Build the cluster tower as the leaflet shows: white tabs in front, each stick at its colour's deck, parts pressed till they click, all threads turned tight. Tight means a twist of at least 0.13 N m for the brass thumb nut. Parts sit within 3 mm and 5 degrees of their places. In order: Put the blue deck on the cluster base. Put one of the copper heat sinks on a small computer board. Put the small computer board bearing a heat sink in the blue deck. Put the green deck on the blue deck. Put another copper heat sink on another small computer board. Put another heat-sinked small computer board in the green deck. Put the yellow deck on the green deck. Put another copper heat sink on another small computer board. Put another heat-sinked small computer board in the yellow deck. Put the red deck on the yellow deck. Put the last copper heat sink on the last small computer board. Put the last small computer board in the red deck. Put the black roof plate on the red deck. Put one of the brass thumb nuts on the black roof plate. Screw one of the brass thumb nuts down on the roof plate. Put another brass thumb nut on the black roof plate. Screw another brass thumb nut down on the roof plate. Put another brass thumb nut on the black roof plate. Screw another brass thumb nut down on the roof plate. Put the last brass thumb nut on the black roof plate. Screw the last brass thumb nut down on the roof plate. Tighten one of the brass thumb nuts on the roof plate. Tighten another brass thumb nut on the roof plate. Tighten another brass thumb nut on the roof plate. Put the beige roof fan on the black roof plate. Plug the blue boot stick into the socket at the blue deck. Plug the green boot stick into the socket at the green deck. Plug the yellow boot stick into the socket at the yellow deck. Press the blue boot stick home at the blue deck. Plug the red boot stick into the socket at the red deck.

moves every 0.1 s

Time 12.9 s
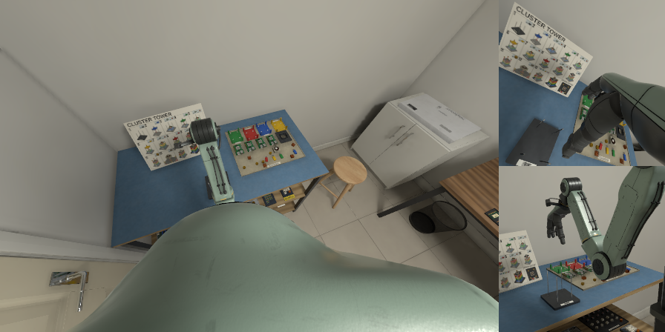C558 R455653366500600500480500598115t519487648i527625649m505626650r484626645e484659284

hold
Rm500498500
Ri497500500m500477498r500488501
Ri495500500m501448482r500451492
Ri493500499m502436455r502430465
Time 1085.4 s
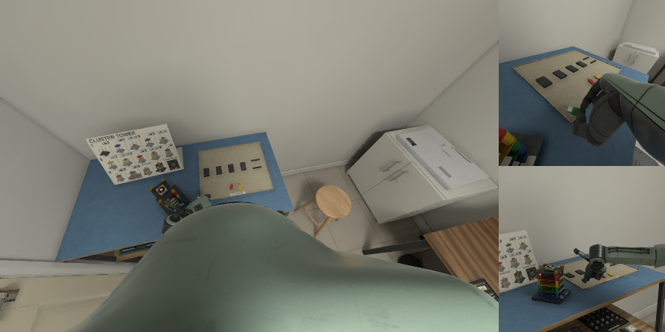C558 R430724328475589539583499556003t523541629i524571632m508554576r487552567e497668245

R449501477499490501500
R449500478499491501500
R455501483499492501500
R464502492499494501500
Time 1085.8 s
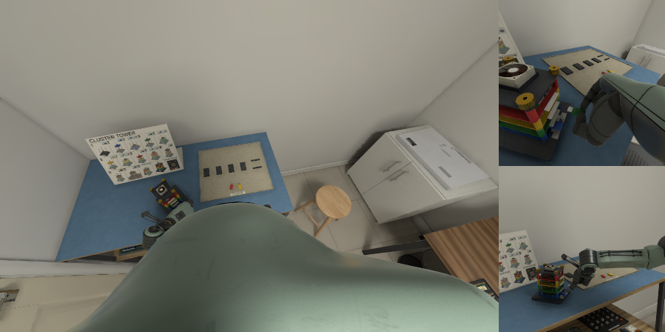C558 R409724319470589535575499566003t523541629i524571632m508554576r487552567e487667248

R476502499499496501500
hold
R498500500t502511495i502489494m500500499
Rt501507497i501493496
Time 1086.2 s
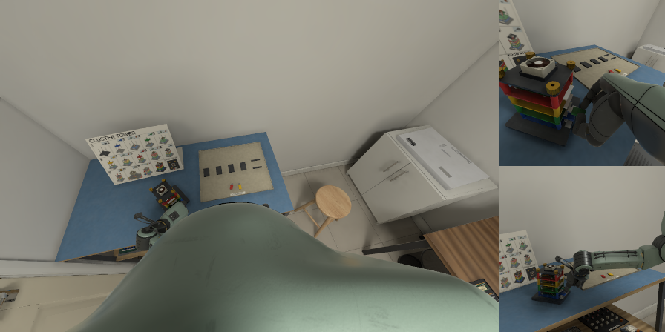C558 R403725318469589534573500569003t523541629i524571632m508554576r487552567e482666249

Rt501506497i501494496
Ri501494497
hold
hold
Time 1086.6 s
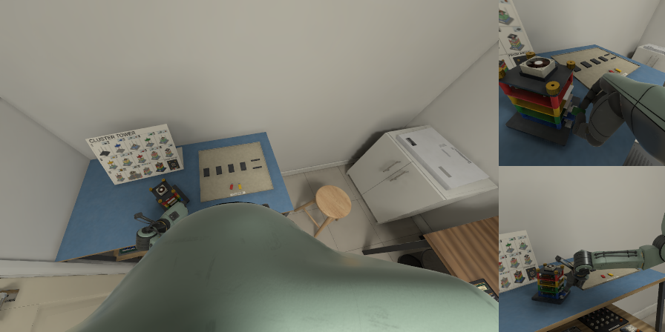C558 R403725318468589533573500569003t523540629i524571631m508554575r487552567e483667249

hold
hold
R496500503500499500500
R493500506500498501500
R493499506
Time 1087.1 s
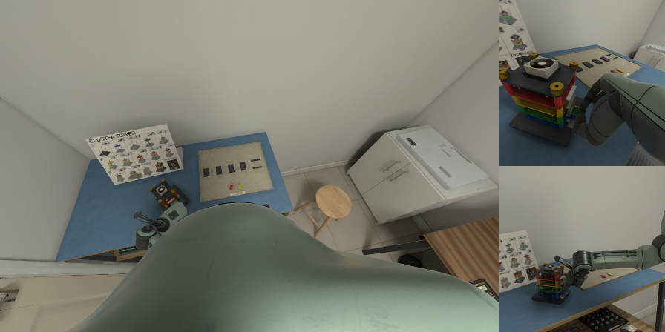C558 R401725320467589533572500570003t523540629i524571631m508554575r487552567e481666250

R495499504
R496499503
R497500503
hold
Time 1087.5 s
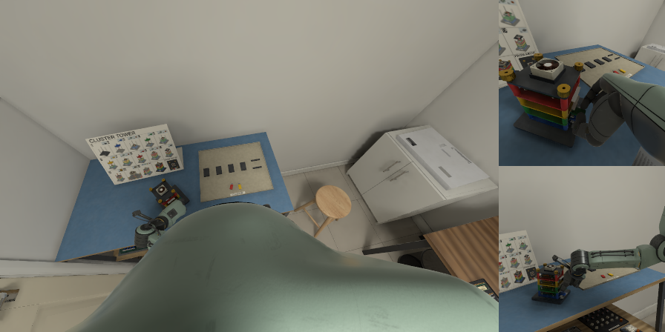C558 R399724321467589533571501570003t523540629i524571631m508554575r487552567e480666251

hold
Rt502508497i502492496
Rt502509496i502491495
Rt502510496i502490495
Rt502511495i502489494
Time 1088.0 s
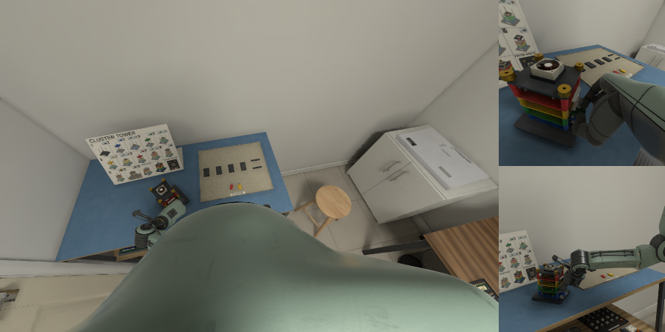C558 R399724321467589533571501570003t523541629i525571631m508554575r487552567e480666251

Rt502512494i502488493
hold
R499500501
R498500502
R497500503t502509496i502491496
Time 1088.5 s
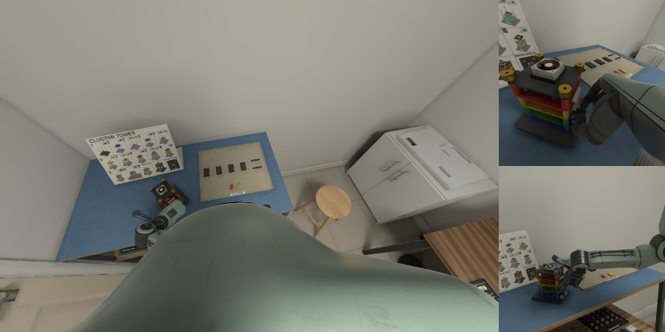C558 R399724322467589533571501570003t523541629i524571631m508554575r487552567e479666251

Rt501503499i501497499
Rt500499500i500501500
hold
Rt500498500i499501500
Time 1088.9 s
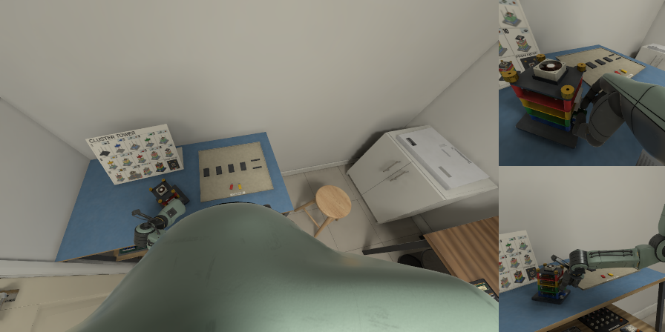C558 R398724322467588533571501570004t523540629i524572631m508554575r487552567e479666251

Rt500498500i499502500
Rt500496500i499504500
Rt500497500i500504500m500500501r500500501
Rm500499506r500498505
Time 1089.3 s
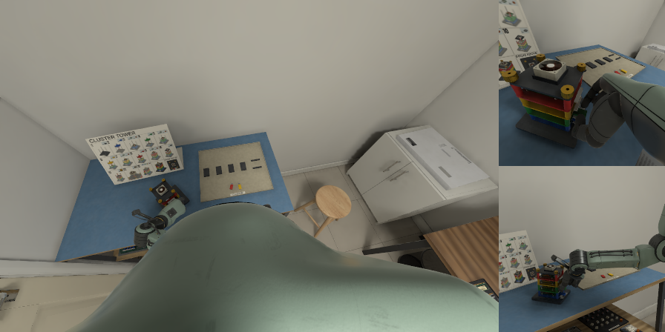C558 R398724322467588533571501570009t523536629i524576631m508554576r487552568e479666251

Ri500501499m500498509r500499506
R501500498m500498509r500499506
R506500492t499500500m500500507r500499506
R509501486500499500500m500501505r500498505
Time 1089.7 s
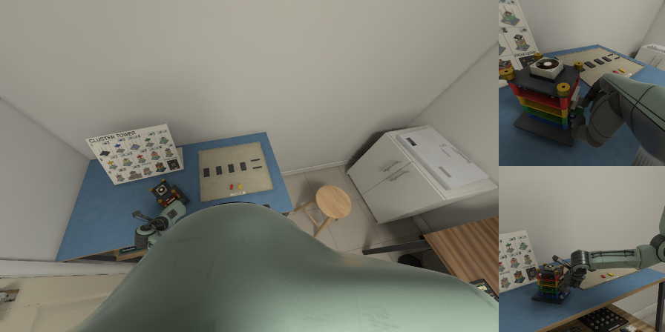C558 R400725320467589533571501570009t523536629i524576630m508552587r487550576e480666250

R504504483501498500500r500498504
R496506485501497500500
R492505493
R493502501m500500501r500500501
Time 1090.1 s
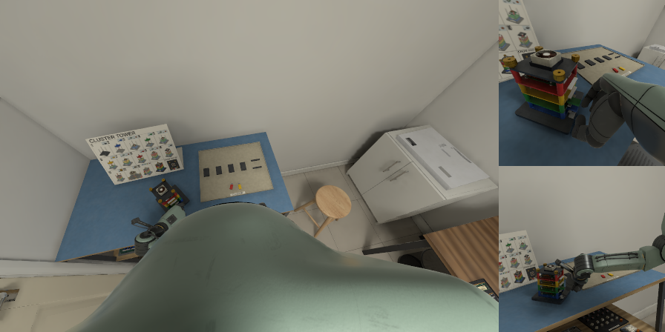C558 R398726315466588533569500572010t522536629i523577630m508552589r487548579e482666249

R495500504
R496499504
R495498504
R494498505
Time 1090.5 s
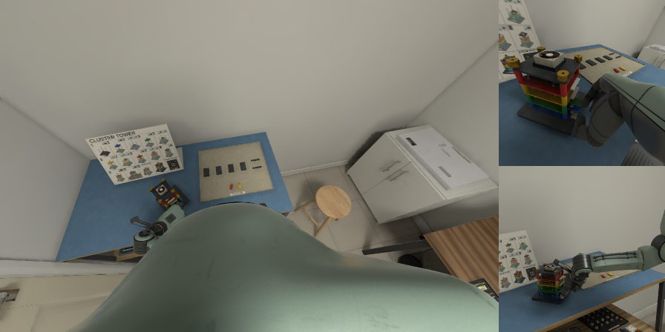C558 R397726316466588533569500572009t522536629i524576630m508552590r487548580e480666250

Ri500500501
R496500503
hold
hold
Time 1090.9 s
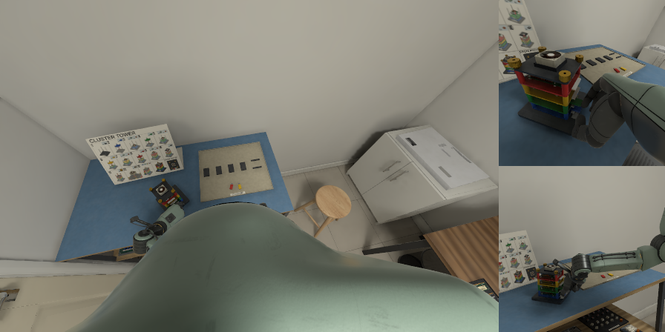C558 R397726317466588533569500572009t522536629i524576630m508552590r487548580e479666250

R503499497
R508499492
R508500493
hold
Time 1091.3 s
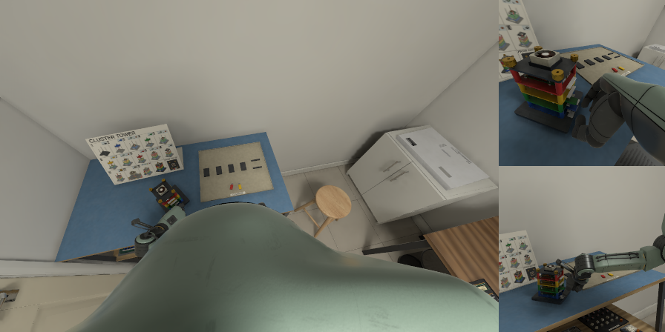C558 R400726314466588533569500572009t522536629i524576631m508552590r487548580e483667248

hold
hold
hold
hold
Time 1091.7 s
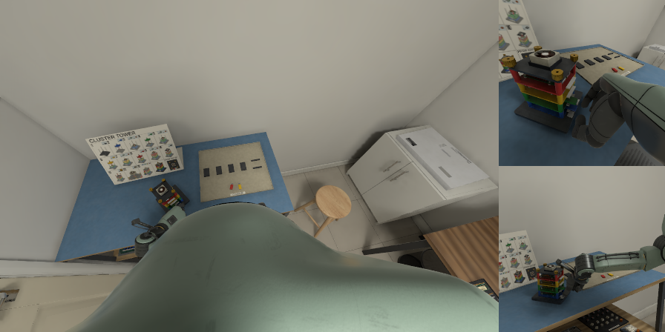C558 R400726314466588532569500572009t522536629i524576631m508552590r487548580e483667248

hold
R497500503
R493500506
R493501506
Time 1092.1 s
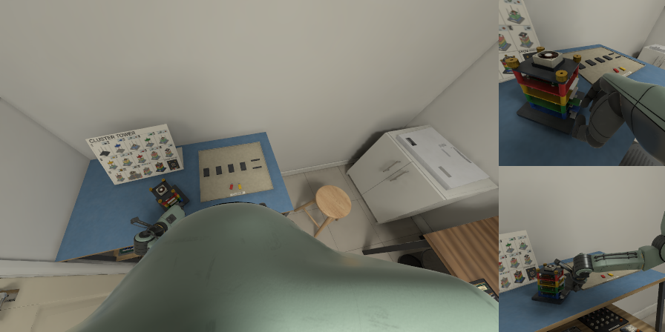C558 R398726316466588532569500572009t522536629i524576631m508552590r487548580e481666249

R495501504
R496500503
R496499503
hold
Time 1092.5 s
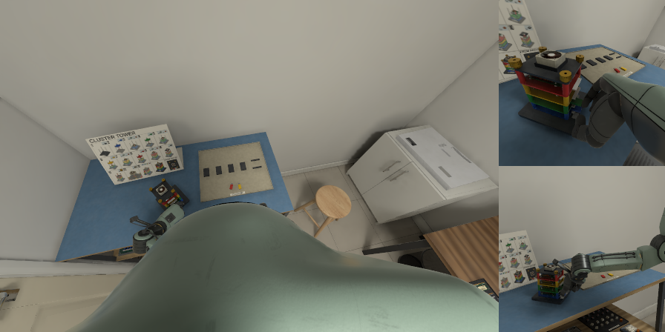C558 R396726317466588533569500572009t522536629i523576631m508552590r487548580e479666250

hold
hold
R503499497
R508499491
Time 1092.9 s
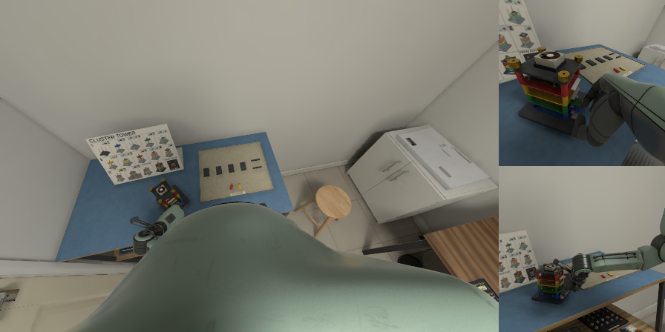C558 R398726315466588533569500572009t522536629i524576631m508552590r487548580e480666249

R508500492
hold
hold
hold
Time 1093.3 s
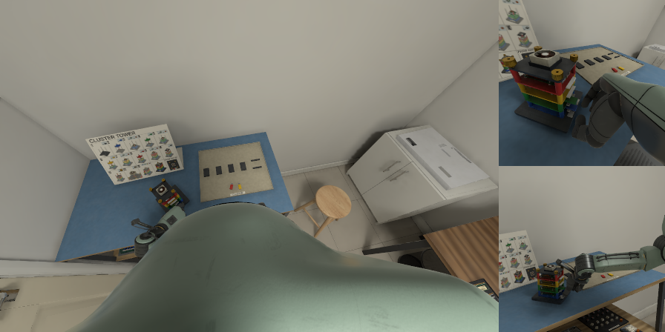C558 R399726314466588533569500572009t522536629i524576631m508552590r487548580e483667249

hold
hold
hold
R512496501500502500500i500499499
R525493503500504500500t500503499i500496499m500500498r500500498
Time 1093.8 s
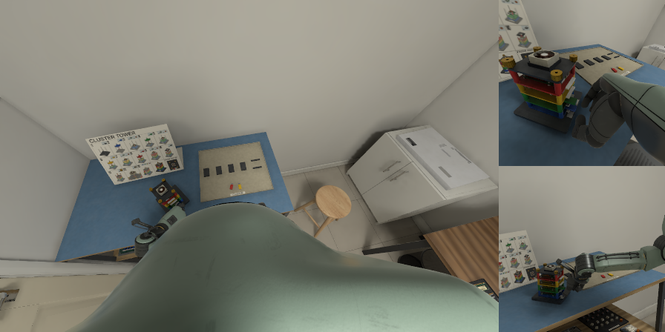C558 R401726314467588533570500571009t522536629i524576631m508552590r487548580e484667248

R537495511500506500500t500500499i500499500m499500500r500501500
R545499520500509499500t500502499i500498499m500500499r500500499
R548500524500510499500t500500501i500501500m500500501r500500501
R547500524500510499500t500500501
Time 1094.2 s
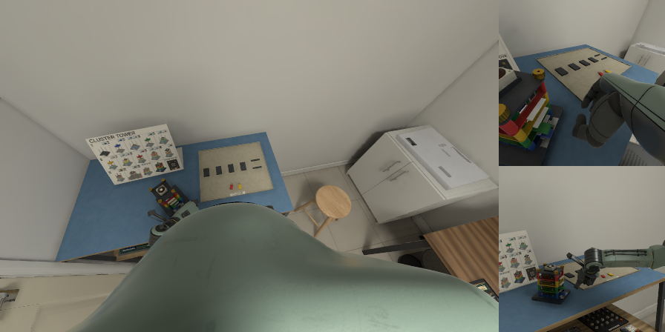C558 R420724322471589536578500563007t522538628i524574630m508552589r487548579e494668246

R547500524500510499500
R548500524500511499500
R548501524501511499500
R548501524501511499500
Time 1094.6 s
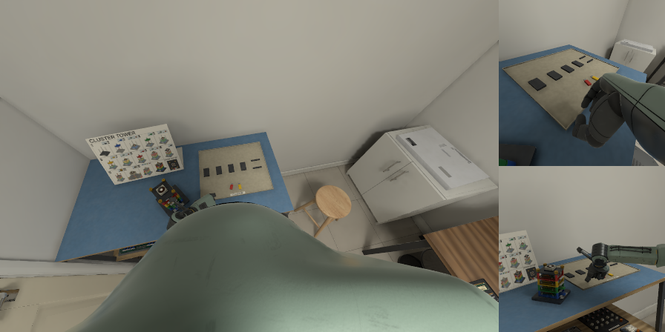C558 R441724332477589539586500550007t522537629i524575630m508552589r487548580e500668243

R548503524500511499500
R547504525501510499500
R547505525501510499500
R548506524500511498500
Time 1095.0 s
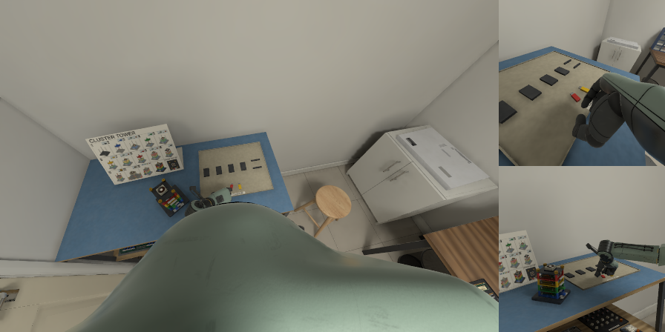C558 R462726343483590541593500537007t522537629i524575630m508552589r487548580e501668240

R547508524500511498500
R545509523501510498500
R538508520501509499500
R529507515501507499500
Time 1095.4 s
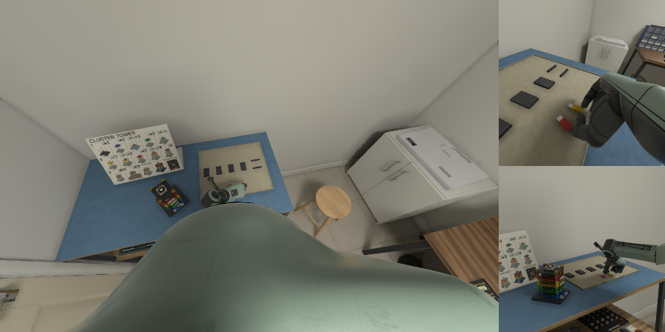C558 R482730353490590543597500523007t522537629i524575630m508552589r487548580e499668242

R516504509501504499500
hold
R500499500500501499500
hold
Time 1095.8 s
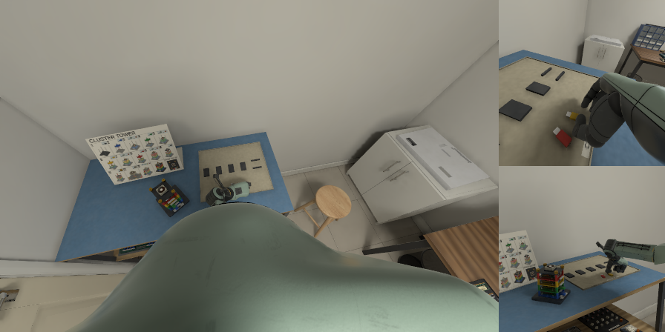C558 R486731355492590543598499520007t522537629i524575630m508552589r487548580e498668244

hold
hold
hold
R500508501500498500500
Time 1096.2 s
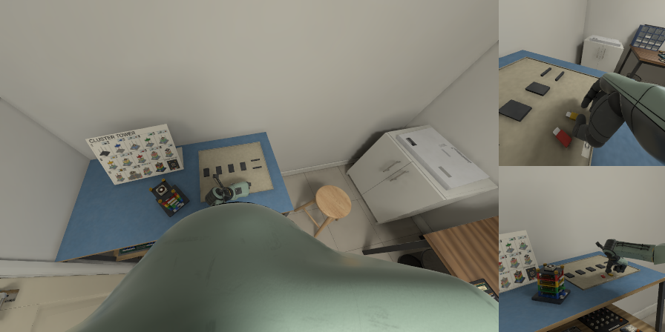C558 R486731355493590543598499520007t522537629i524575630m508552589r487548580e498668244

R500515502500496500500
R501514501
R501511500500499500500
R500509500
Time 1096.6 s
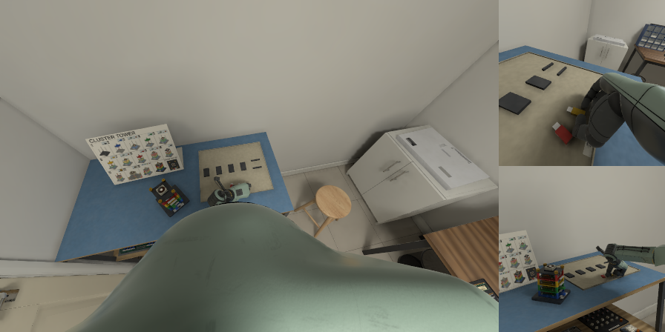C558 R486737355491590543597498523007t522537629i524575630m508552589r487548580e498668244

R500509500
hold
hold
Rt499502501i500497500
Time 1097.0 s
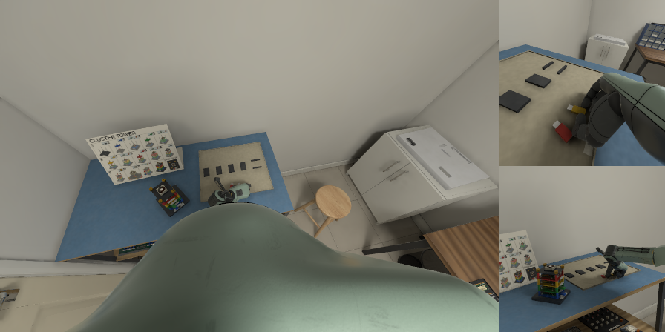C558 R486738356491590543597499523007t523538628i524575630m508552589r487548580e497668245

Rt499503501i500495500
hold
Rt500499500i500500499
Rt500503499i501497498m500500499r500500499
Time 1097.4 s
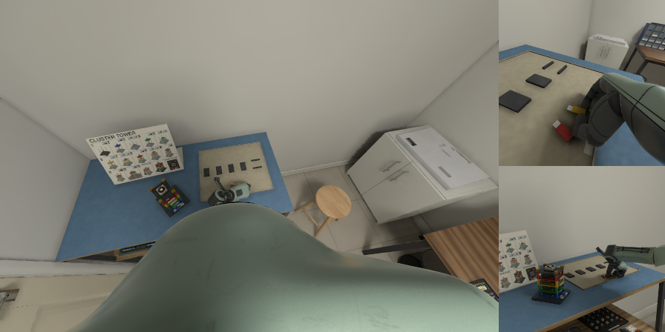C558 R486738356491590543597499523005t523539628i524572630m508552589r487548580e498668245

Rt501507497i502492496m500500496r500500496
R501503500t501511496i502490495
Ri501491496m500500496r500500496
Rt500511496i501490496m500500496r500500497
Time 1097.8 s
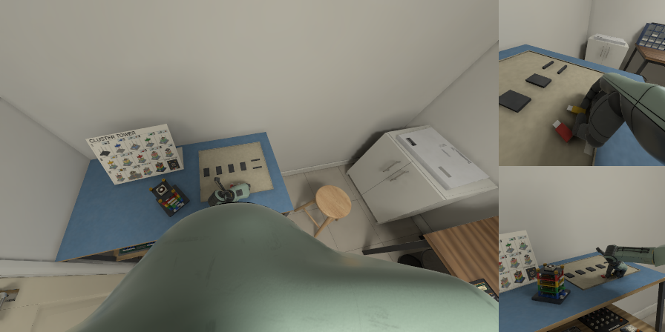C558 R486738356491590543597499523003t523539627i524571630m508552585r487548576e498668245

Rm500500496r500500497
Rt501511496i502490495m500500496r500501497
Rm500500496r500501497
hold
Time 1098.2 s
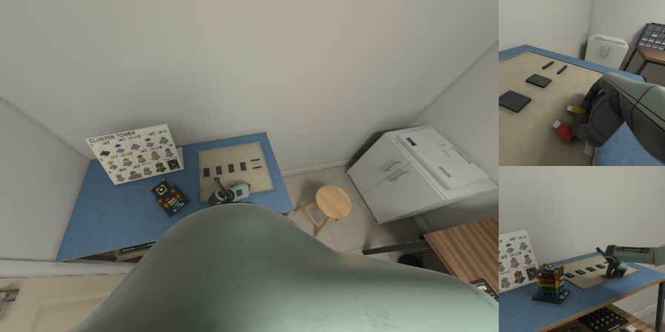C558 R486738356491590543597499523003t523540628i524570630m508553579r487549571e498668245

R501500500m500500497r500501497
R500493500
R497484500500499500500t500509497i501491496m500501498r500501498
R493476498t500506498i501495497m500501498r500501498
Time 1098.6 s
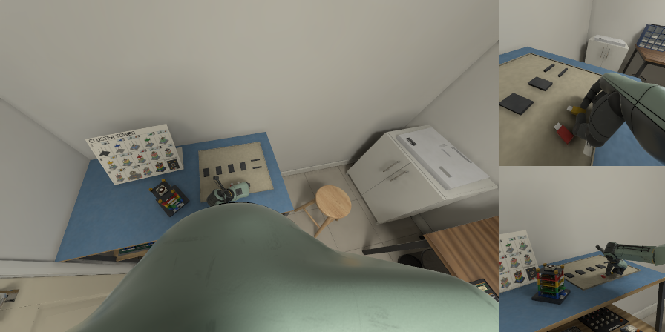C558 R485734355491590543597499524003t522540628i524571631m508553577r487550568e498668244

R483475491500497500500t500504499i501496498r500502499
R466481484500493500500t501505498i501495497m500501499
R455488479500491500500t501506498i501494497
R452490477500491500500t501507497i501492496
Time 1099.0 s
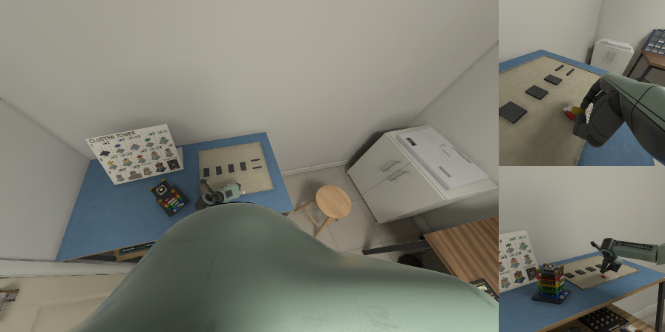C558 R472726349488590542595498532004t522540628i524571631m508554575r487552567e500668241

R451490477500491500500t501509496
R451491476500491501500t501510496i502490495
R451490477500490501500t501511495i502489494
R451490477499490501500
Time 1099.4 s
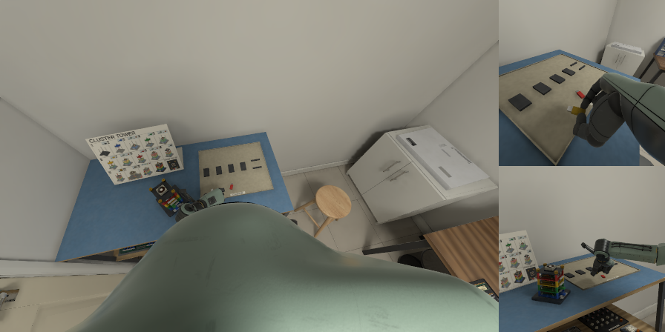C558 R448721337482589541589497546004t522540628i524571631m508554575r487552568e500668242

R451492477499490501500t501512495i502488494
R451493477499490501500
R450493477499491501500
R450494476500491501500
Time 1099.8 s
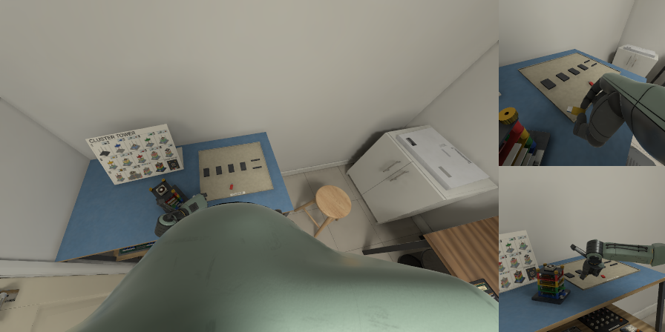C558 R427718327476589538582498557003t522540628i524571631m508554575r487552568e495668246

R450496476500490501500
R451499476499490501500
R456501482499492501500
R465502492499494501500
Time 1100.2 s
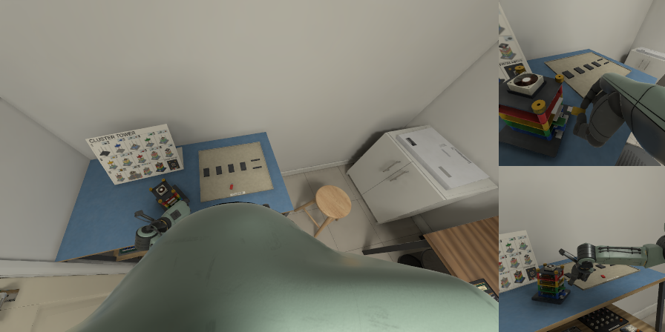C558 R407717318471589535575498567003t522540628i524571631m508554575r487552568e486667249

R477502499
R490501500
R498500500500499500500t502510496i502490495
Rt502506498i502493497
